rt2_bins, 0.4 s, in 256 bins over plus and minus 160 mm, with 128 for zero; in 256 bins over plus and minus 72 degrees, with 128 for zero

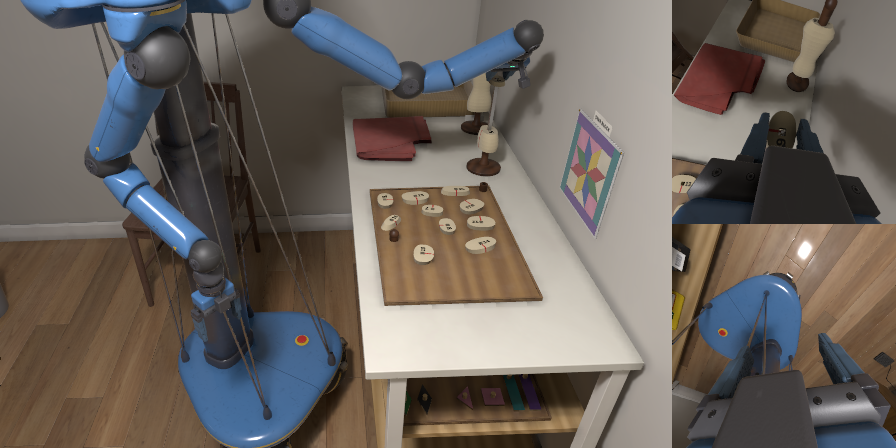R 92 -216 692, 0 0 -100, -27 -96 0, 94. L 501 670 1114, -40 58 -71, 83 56 0, 41. Base. Camera 835 -899 1683, -40 71 -58, 88 48 -3

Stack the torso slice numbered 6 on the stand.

0 128 128 128 128 128 128 0 128 128 102 128 128 128 149 128 128 128
